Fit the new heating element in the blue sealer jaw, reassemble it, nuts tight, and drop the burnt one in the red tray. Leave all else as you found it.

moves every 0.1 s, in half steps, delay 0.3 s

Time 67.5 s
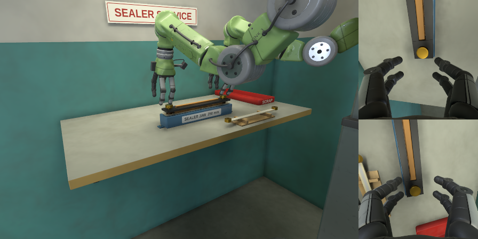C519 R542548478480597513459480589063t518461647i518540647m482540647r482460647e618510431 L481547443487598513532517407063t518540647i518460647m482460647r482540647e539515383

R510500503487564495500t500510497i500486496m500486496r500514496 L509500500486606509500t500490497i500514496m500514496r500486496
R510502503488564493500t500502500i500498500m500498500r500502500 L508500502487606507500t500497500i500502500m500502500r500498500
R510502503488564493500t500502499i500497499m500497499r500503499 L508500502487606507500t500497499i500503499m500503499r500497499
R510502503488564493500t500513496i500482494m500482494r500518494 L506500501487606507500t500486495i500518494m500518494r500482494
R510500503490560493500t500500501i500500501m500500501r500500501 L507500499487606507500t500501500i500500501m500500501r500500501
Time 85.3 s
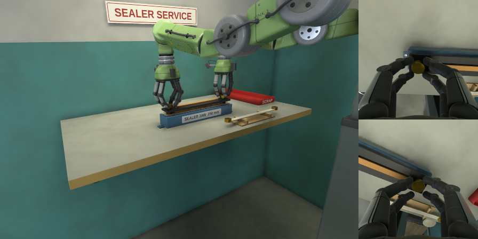C519 R547553480500600500563500577017t518483646i518517646m482517646r482483646e611493436 L487554444500600500587500549017t518517647i518483647m482484647r482517647e537498386

R501500498502502501500m500496500r500504500 Lt500495500i500505500m500506499r500495500
R501500498502496501500t500499500i500496500m500496500r500505500 L503500499500494500500t500494500i500501500m500506499r500499500
R503500499500472500500i500495500m500501500r500505500 L503500499500472500500t500493500
R503500499500444500500m500501500r500506500 L503500499500444500500t500496497i500506497m500508496r500494497
R503498499500416500500i500494500m500501500 L501500498500416500500t500493495i500512495m500513494r500488495
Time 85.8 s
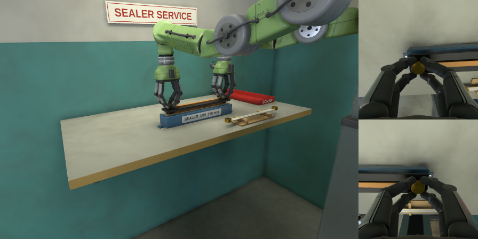C519 R547555480500600500584500554007t518488646i518512646m482512647r482489647e611492436 L487554444501600500590500544005t519511647i518489647m482490648r482511647e537498386

R501498498500398500500t500502500i500496498m500496499r500505498 L501500498500398500500t499492495i500514494m500515493r500487494
R501500498500390500500t500506498i500490495m500490496r500510495 L503498499500390500500r500488495
R503500499500388500500t500509497i500487493m500487495r500514493 L503498499499390502500m500513494
R503498499500388500500t500507497i500487494 L503498499499390502500
R503498499500390500500 L503498499500388500500
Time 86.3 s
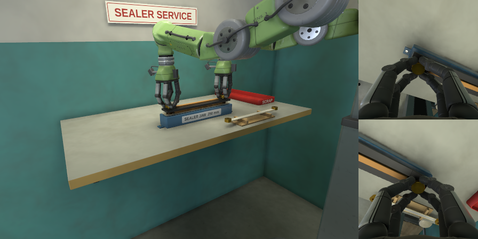C519 R547555480500600500541500591007t518487646i518510648m482511647r482491648e611494436 L487555444501600500551500586000t519508646i518492646m482493647r482509646e537501386

R501498498500388500500r500513494 L501498498500388500500
R501498498500388500500 L501498498500390500500
R501498498500388500500 L501498498499388502500
R504498497500390500500 L501498498499388502500
R504498497500388500500 L501498498500388500500
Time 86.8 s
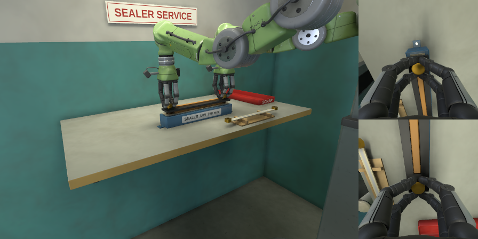C519 R547555480500600500443500582002t519490645i518509646m482508646r482493647e611498436 L487555444501600500453500588000t519508646i518492646m482493647r482508646e536506386

R504498497500388500500 L501498498500390500500
R504498497500390500500 L501498498500390500500
R504498497500388500500 L501496498500388500500
R504498497500388500500 L501498498500388500500
R504498497500388500500 L501498498500388500500
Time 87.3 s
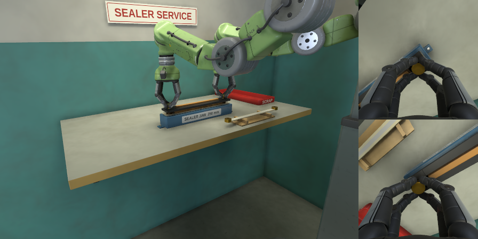C519 R547555480500600500400500494002t519490645i518509646m482508646r482493647e611501436 L487555444500600500400500505000t519508646i518492646m482493647r482508646e536511387

R504498497501390498500 L501496498500390500500
R504498497501390498500 L501498498500390500500e498502504
R503498499500388500500 L501498498500388500500
R503498499500388500500 L501496498500388500500e498500504
R503496499500388500500 L501496498500388500500e499496502
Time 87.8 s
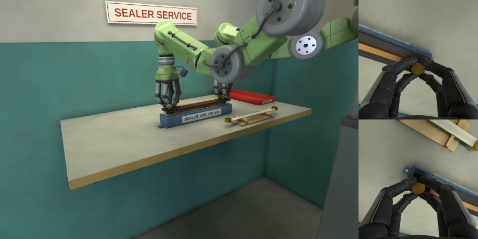C519 R547555480500600500454500411002t519491645i518509646m482508646r482493647e610505437 L487555444500600500444500417000t519508646i518492646m482493647r482508646e535515388

R503498499500388500500 L503498499500388500500
R503498499500390500500 L504498497500390500500e499498502
R503496499500390500500 L503498499500390500500
R503496499502388501500 L503498499500388500500e496502503
R503498499502392501500 L503496499500392500500
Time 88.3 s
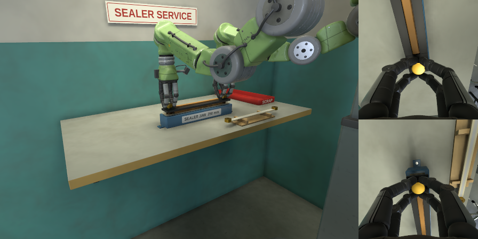C519 R547555480500600500553500415002t519491645i518509646m482508646r482493647e610509437 L487555444500600500543500410000t519508646i518492646m482493647r482508646e535516388

R503498499500408500500 L503496499500408500500
R503498499500432500500 L503498499500432500500
R503498499500462500500 L503498499500462500500
hold
hold
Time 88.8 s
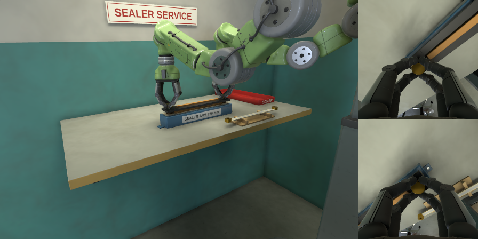C519 R547554480500600500600500496002t519491645i518509646m482508646r482493647e609513438 L487554444500600500599500484000t519508646i518492646m482493647r482508646e534517389

hold
hold
L503496499
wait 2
R503496499t500502499i500494498m500495498r500506497 L503494499t500494497i500509496m500511495r500491496
R503492499t500501500i500499500m500499500r500501500 L503492499t500500498i500502498m500503497r500498498
R503492499t500499500i500501500m500501500r500499500 L503490499t499507500i500494500m500494499r500506500
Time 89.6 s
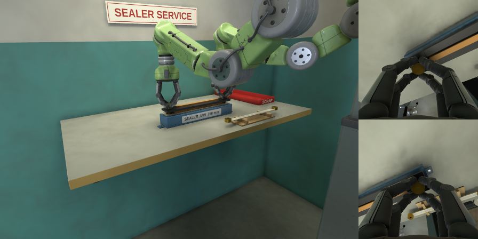C519 R547555480500600500599500512002t519490645i518509646m482508646r482493647e609513438 L487554444501600499600499500000t519508646i518492646m482493647r482508646e534517389

R503490499t500499500i500501500m500501500r500499500 L504490500t499508501i500492501m500491500r500508501
Rt500498499i500502499m500502499r500498499 L504490500t499508501i500491501m500490501r500508501
R503494499500504500500t500497500i500502499m500502499r500498499 L503494499500504500500i500495500m500492500r500506500
R503498499500528500500t500494500i500506499m500506500r500492499 L501498498500528500500t500501500i500498500m500497500r500502500
R503498499500556500500t500494501i500507500r500492500 L501500498500556500500m500501500
R503500499500584500500t500497501i500504500r500494500 L503500499500584500500r500499500
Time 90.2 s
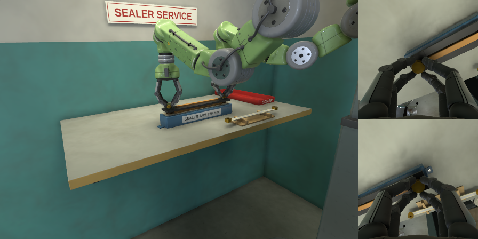C519 R547553480500600500599500512007t519488646i518511647m482510646r482490647e609513438 L487553444500600500600500500015t518516647i518485647m482485647r482515647e534517389

R501500498500602500500t500500501r500498500 L503498499500602500500m500501500
R503498499500608500500m500501500 L503498499500608500500
R503498499500610500500r500501500 L504498497500610500500
R503500499500612500500 L501498498502612501500
R503500499500612500500 L501498498502612501500
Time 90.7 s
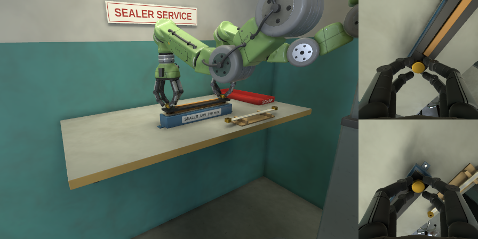C519 R547553480500600500590500455019t519483646i518517646m482516646r482482647e609510438 L487553445500600499584499445018t518517647i518483647m482483647r482517647e534514389

R501498498502612501500 L501498498500612500500
R501498498502612501500e501490498 L503498499500612500500
R503498499500610500500 L503498499500610500500
R503498499500610500500 L503500499500610500500
R504500497500610500500 L503500499499610502500
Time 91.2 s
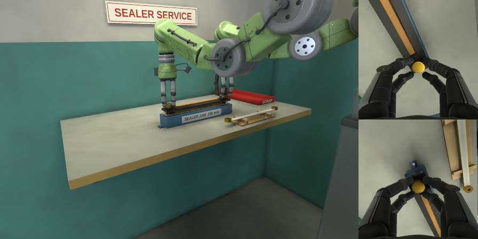C519 R547553480500600500508500400018t519483647i518517646m482517646r482483647e610505437 L487553444500600500496500400018t518517647i518483647m482483647r482517647e535510388

R501498498499612502500 L503498499500612500500
R503498499500612500500 L501498498500612500500
R503498499500612500500 L501498498500612500500
R501500498500610500500 L501498498502610501500
R501500498500612500500 L504498497502612501500
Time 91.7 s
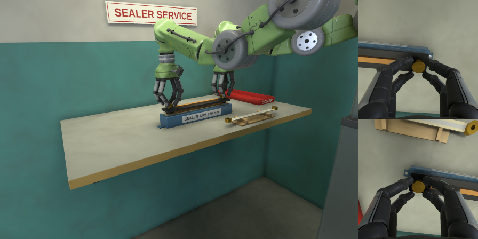C519 R547553480500600500419500442018t519483647i518517646m482517646r482483647e611501437 L487553445500600500412500452018t518517647i518483647m482483647r482517647e536506387

R503498499500612500500 L504498497500612500500
R503498499502612501500e503490499 L503498499500610500500e499492502
R503498499502610501500 L500498500500610500500
R503498499500610500500e500496500 L500498500500612500500e498496504
R501498498500612500500 L503498499500612500500
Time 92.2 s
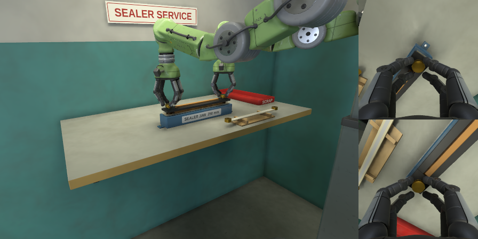C519 R547553480501600500408501540018t519483647i518517646m482517646r482483647e611495437 L487553444500600500414500551018t518517647i518483647m482483647r482517647e537501386

R501500498500612500500e499502502 L503498499502612501500
R501498498500612500500 L503498499502612501500e501496498
R503498499502610501500e500504500 L502500496500610500500e499502502
R503498499502610501500 L501498498500610500500
R501500498500608500500t500503500i500498500m500498500r500503500e500498500 L501500498500608500500t500497500i500503500m500503500r500497500e499502502
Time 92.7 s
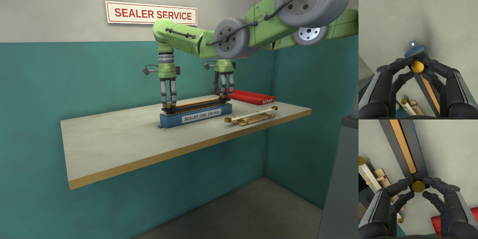C519 R547553480501600500488500599018t519483647i518517646m482517646r482483647e611494436 L487553445501600500500500600018t518517647i518483647m482483647r482517647e537499386

R501504498500592500500t500505500i500495500m500496500r500505500 L503502499502592501500t500495500i500505500m500505500r500495500
R503508499500568500500t500505500m500496500r500505500 L503508499500568500500t500494500i500505500r500495500
R503504499500536500500t500505500i500495500m500496500r500505500 L503504499500536500500t500494500i500505500m500505500r500495500
R503502499500512500500t500505500i500495500m500496500r500505500 L503502499500512500500t500495500i500505500m500505500r500495500
Rt499500500i500495500m500496500r500505500 Lt500494500i500505500m500505500r500495500
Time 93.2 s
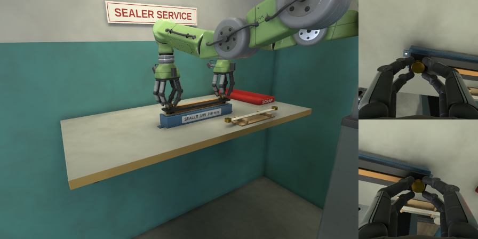C519 R547554480500600500575500566014t519486647i518516646m482515646r482485647e611494436 L487553444500600500582500557013t518514647i518485647m482485647r482515647e537499386

R503500499502496501500i500495500m500495500r500506500 L501500498500496500500t500494500i500500499m500506500r500499500
R503500499500472500500i500494500m500501500r500506500 L501500498500472500500t500495499i500499499m500507499
R503500499500444500500t500502499i500496499m500499499r500504498 L501500498500444500500t500496498i500505498m500505498r500496498
R501500498500416500500t500506498i500494497m500495498r500507496 L501500498500416500500t500493496i500510497m500509495r500490496
R501500498500398500500t500508497i500491495m500490496r500510494 L501498498500398500500t500490495i500515495m500514493r500486494
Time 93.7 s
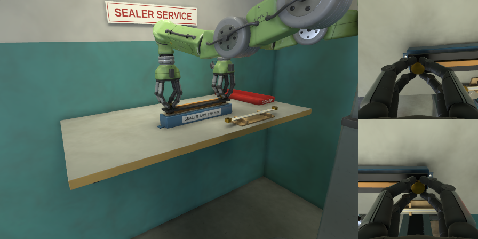C519 R547554480500600500584500554006t518489647i518511647m482511647r482490648e611493436 L487554444501600500590500544003t519508648i518489647m482489648r482510647e537499386

R501498498500390500500i500490495r500511495 L503498499500390500500
R503498499499388502500i500489495m500491496r500512495 L503498499499388502500t499491496
R503498499499388502500t500506497i500488495m500490496r500512495 L503498499499388502500m500512495
R503498499500390500500r500512495 L503498499500390500500
R503498499500388500500t499506497 L503498499500388500500
